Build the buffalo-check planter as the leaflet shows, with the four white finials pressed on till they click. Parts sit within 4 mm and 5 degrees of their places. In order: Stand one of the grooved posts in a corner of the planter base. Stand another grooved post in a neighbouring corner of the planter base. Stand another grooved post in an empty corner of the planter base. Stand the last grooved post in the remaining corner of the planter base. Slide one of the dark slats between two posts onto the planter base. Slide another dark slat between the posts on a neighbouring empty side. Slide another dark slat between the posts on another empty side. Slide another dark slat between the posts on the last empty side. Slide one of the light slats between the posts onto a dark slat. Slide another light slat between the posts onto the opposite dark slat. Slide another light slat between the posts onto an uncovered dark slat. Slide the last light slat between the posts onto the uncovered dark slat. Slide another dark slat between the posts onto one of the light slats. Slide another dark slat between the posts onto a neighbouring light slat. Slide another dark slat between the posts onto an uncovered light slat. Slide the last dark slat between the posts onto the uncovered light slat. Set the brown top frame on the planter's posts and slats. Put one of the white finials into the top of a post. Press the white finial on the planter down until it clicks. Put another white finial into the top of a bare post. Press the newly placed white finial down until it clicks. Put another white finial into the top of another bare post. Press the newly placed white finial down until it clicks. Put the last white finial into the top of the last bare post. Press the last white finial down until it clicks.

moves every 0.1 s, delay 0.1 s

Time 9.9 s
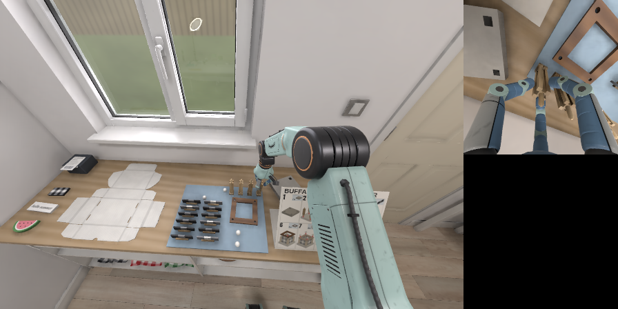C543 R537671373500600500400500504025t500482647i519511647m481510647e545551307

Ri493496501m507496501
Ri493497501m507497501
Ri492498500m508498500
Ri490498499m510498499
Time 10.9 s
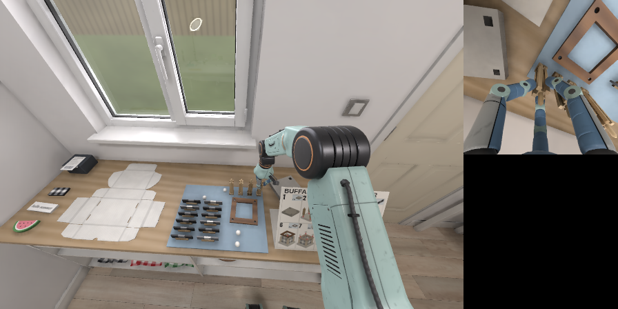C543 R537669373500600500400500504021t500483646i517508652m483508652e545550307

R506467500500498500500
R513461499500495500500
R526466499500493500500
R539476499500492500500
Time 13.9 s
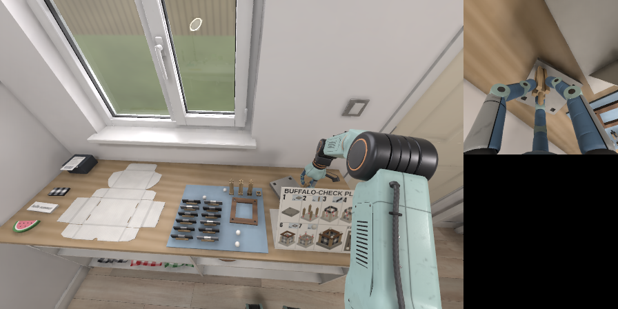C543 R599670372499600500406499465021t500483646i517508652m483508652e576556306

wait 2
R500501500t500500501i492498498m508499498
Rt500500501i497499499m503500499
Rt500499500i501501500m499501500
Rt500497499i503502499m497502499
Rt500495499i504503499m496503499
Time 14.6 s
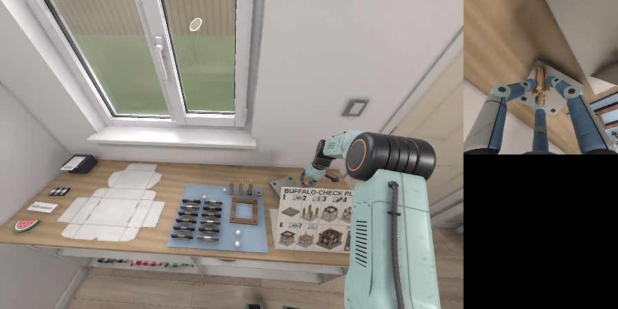C543 R599671372499600500406499465023t500482647i518508652m482509652e576556306

Rt500484500i515510495m485509495
Rt500488501i510508496m490507496
Rt500494500i505504496m495504496
Rt500502500i499500498
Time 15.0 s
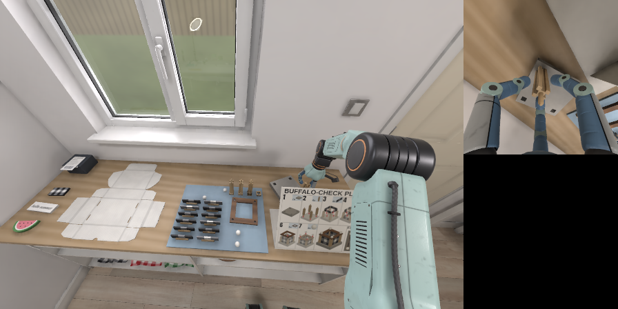C543 R599671372499600500406499465048t500468647i528516648m472515648e576556306

R500498500m502499499
R500489500i498499500
R500479500
R499471500m501499500
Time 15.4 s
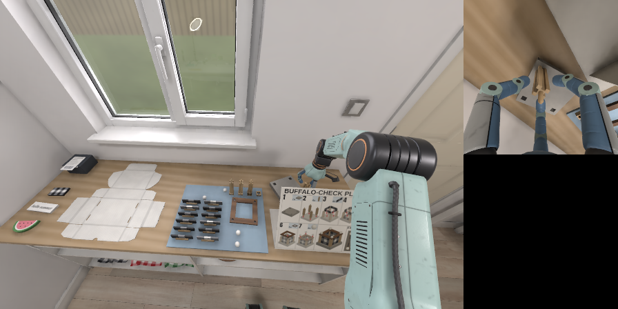C543 R599668372499600501406499465044t500471647i526515647m474515646e575553305

R494469499
R480473500500502500500
R465479501500506500500
R453487501499508500500
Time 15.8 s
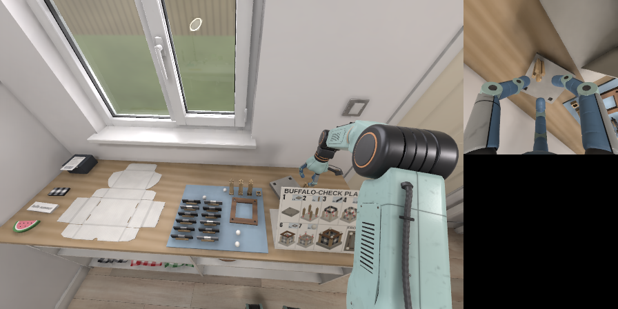C543 R593656373499600501405500467042t500471647i526514647m474514646e570546301

R447492502499509500500
R445495502500509500500
R446497501500509500500
R446499501500509501500
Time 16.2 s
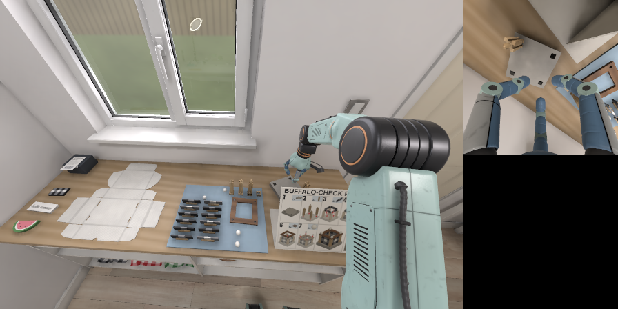C543 R570652373500600501402500480042t500471647i526514647m475514646e559542300

R444500501500509501500
R444502501500509501500
R445503501500509500500
R446505502500509500500
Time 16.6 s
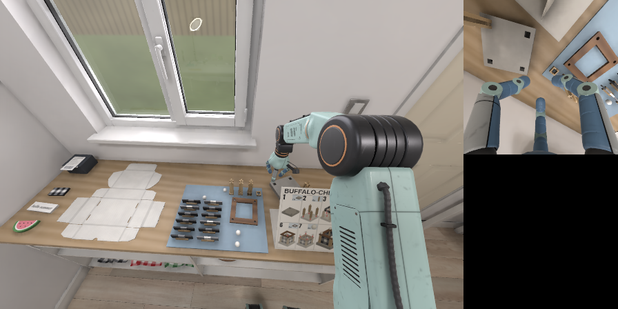C543 R546652373500600501400500494042t500471647i526514647m475514646e549542301

R448506501500509501500
R460507501500506501500
R471507501
R486505500
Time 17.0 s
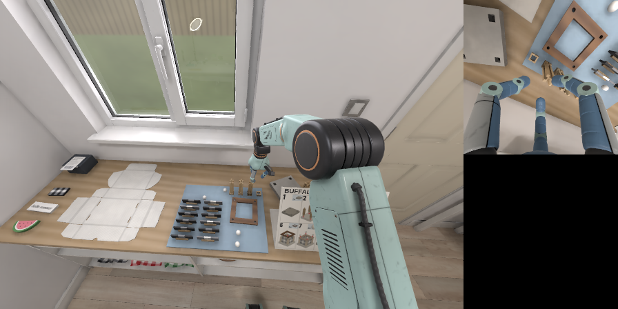C543 R527655374500600500400500505042t500471647i526514647m475514646e540545302

hold
R500500500
hold
hold
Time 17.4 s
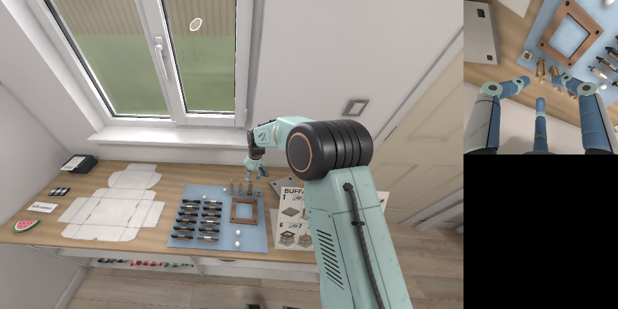C543 R524656374500600500400500505042t500471647i526514647m475514646e540545302

R500505500
R500511500
R500517501
R500520501
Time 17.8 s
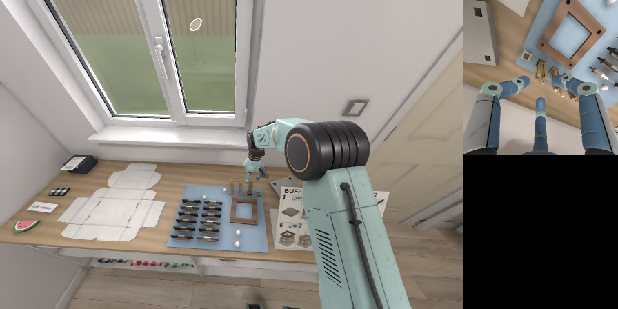C543 R524660374500600500400500504042t500471647i526514647m475514646e539547304

R500521501500499500500
R500520500
R500517500
R501513500
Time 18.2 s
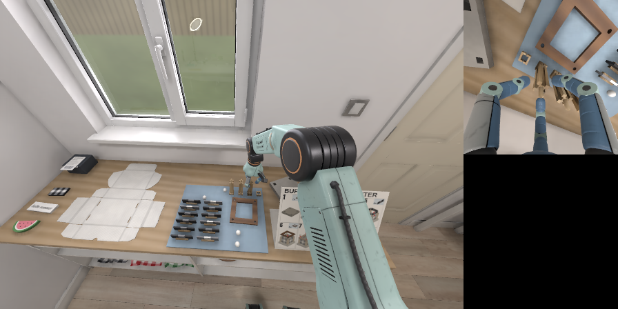C543 R524669374500600500400500504042t500471647i526514647m475514646e539552307

R500507500
R500502500
hold
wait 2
Rt500512500i493496502m507496502
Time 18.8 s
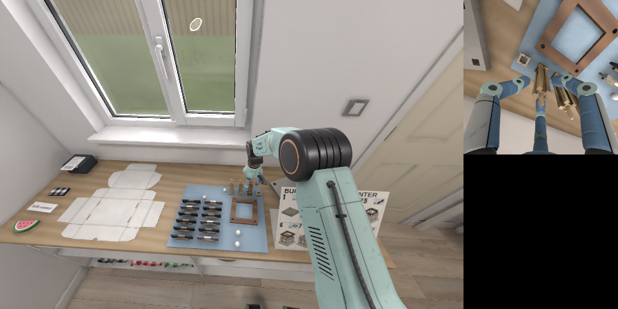C543 R524670374500600500400500504042t500471647i526514647m475514646e539553308

hold
Rt500509500
Ri492496500m507496501
Ri491495499m508496500
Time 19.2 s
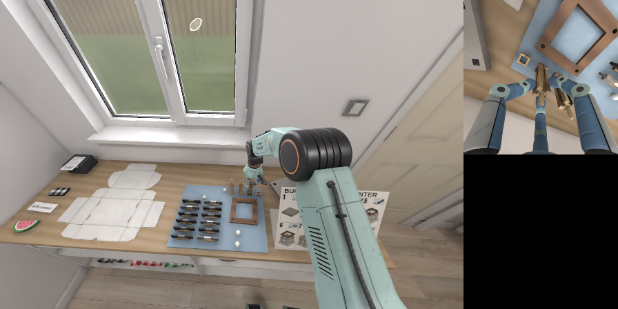C543 R524670374500600500400500504025t500482647i519511649m481511649e539553308

Ri490495498m509495499
Ri489495498m511495498
Rt500501499i488495496m513496496
R500501500t500503499i488496496
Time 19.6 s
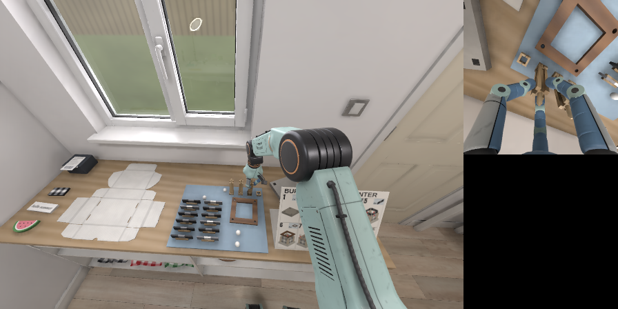C543 R524670374500600500400500504021t500481647i516508650m483508650e539553308

Rt500504498
Rt500506498i488497496
Rt500506498
R500500500
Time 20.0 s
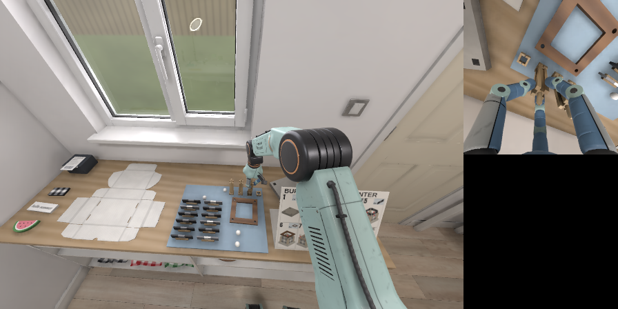C543 R524670374500600500400500504020t500482647i517508650m483508650e539553308

R500492500
R501483500
R503479501
R507481503
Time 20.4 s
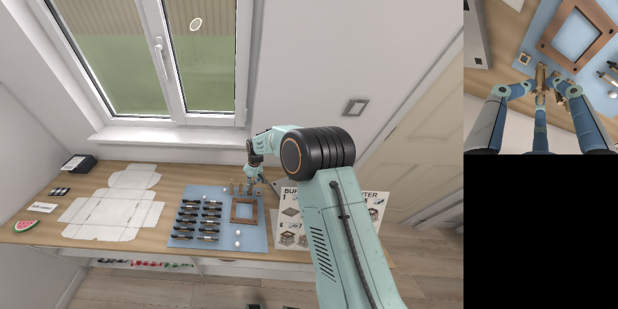C543 R525666374500600500400500504020t500483647i517508651m484508651e539550306

R520484508500497500500
R533488512499494500500
R542491515499492500500
R547493518500491500500
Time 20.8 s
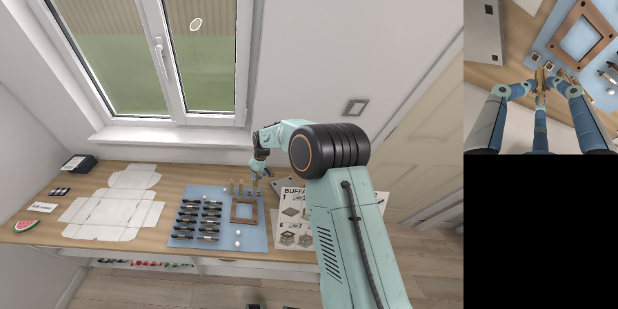C543 R535659378500600500400500498020t500483647i517508651m484508651e546549306

R548496518500491501500
R547498518500491501500
R547499518500491500500
R547500517500491500500
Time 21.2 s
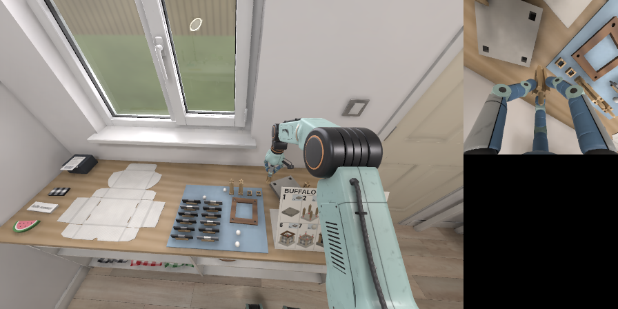C543 R555658386498600499401498484020t500483647i517508651m484508651e556555310

R547501517500491500500
R547503517500491500500
R547505518500491500500
R543508516500492500500
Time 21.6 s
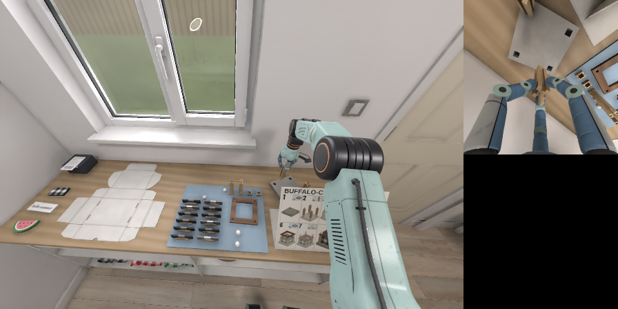C543 R576658393498600499404497471020t500483647i517508651m484508651e566567314

R533510513501494500500
R520511508
R510507504
hold
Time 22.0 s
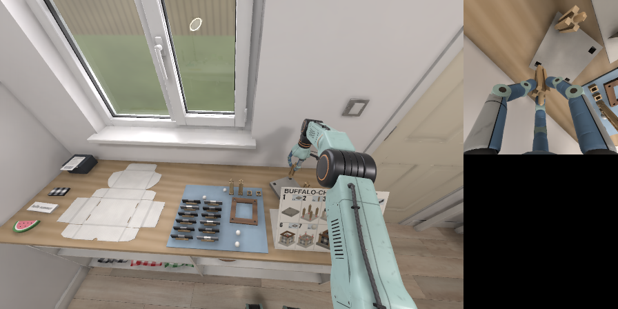C543 R588663398497600499407497464020t500483647i517508651m484508651e571578317

hold
hold
hold
hold
